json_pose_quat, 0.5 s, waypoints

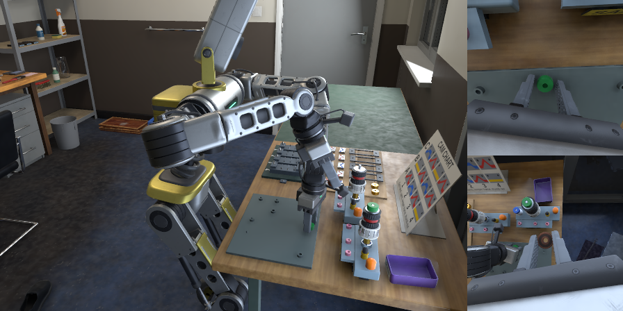R 447 -252 280, 45 12 -88, 26 -96 0, 25. L 387 -84 22, 0 0 -100, -24 -97 0, 38. Base. Camera 472 -1044 703, -29 86 -43, 95 32 -2
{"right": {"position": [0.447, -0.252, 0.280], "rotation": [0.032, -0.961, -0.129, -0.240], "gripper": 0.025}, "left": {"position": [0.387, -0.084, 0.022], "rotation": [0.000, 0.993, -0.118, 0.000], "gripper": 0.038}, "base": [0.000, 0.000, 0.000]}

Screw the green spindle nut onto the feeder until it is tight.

{"right": {"position": [0.446, -0.251, 0.280], "gripper": 0.013}, "left": {"position": [0.387, -0.084, 0.024], "rotation": [-0.001, 0.993, -0.119, -0.001], "gripper": 0.019}}
